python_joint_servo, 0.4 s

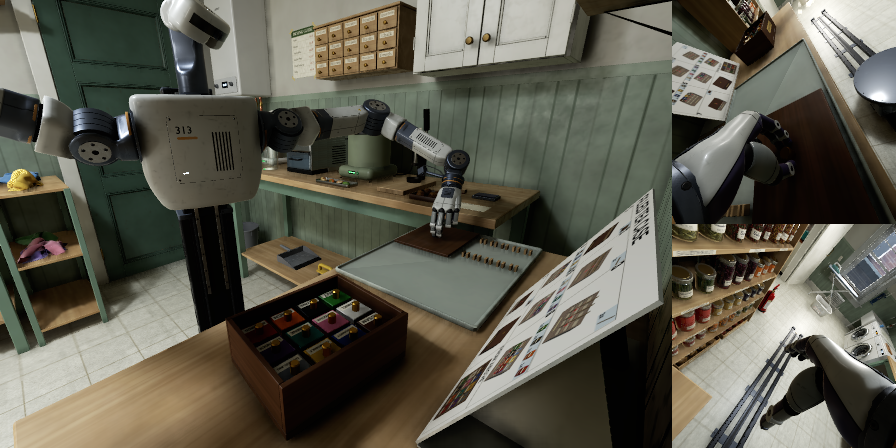R joints 146 65 -117 115 -97 114 -79, 444 -392 355, 0 0 -100, 42 -91 0, 96, tips 15 -12 123, 21 106 124, 4 106 125, -13 107 122, -28 104 102. L joints 39 99 -70 76 147 -66 -104, 342 609 36, 0 0 -100, -50 87 0, 21, tips 15 -29 124, 24 -65 125, 6 -65 125, -10 -40 66, -21 -39 60. Torso joints 661. Base. Camera 970 -127 376, -82 48 -32, 51 86 -1
right.servo_j([2.547, 1.127, -2.047, 2.011, -1.686, 1.992, -1.370])
right.gripper.move(0.096)
right.move_thumb(0.015, -0.012, 0.123)
right.move_index(0.021, 0.106, 0.124)
right.move_middle(0.004, 0.106, 0.125)
right.move_ring(-0.013, 0.107, 0.122)
right.move_little(-0.028, 0.104, 0.102)
left.servo_j([0.673, 1.731, -1.216, 1.322, 2.568, -1.152, -1.822])
left.gripper.move(0.021)
left.move_thumb(0.015, -0.029, 0.124)
left.move_index(0.024, -0.065, 0.125)
left.move_middle(0.006, -0.065, 0.125)
left.move_ring(-0.010, -0.040, 0.066)
left.move_little(-0.021, -0.039, 0.060)
torso.move(0.661)
base.move(0.000, 0.000, 0.000)

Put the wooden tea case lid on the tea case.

left.servo_j([0.673, 1.731, -1.216, 1.321, 2.568, -1.152, -1.822])
left.gripper.move(0.000)
left.move_thumb(0.015, -0.033, 0.124)
left.move_index(0.023, -0.060, 0.125)
left.move_middle(0.006, -0.059, 0.125)
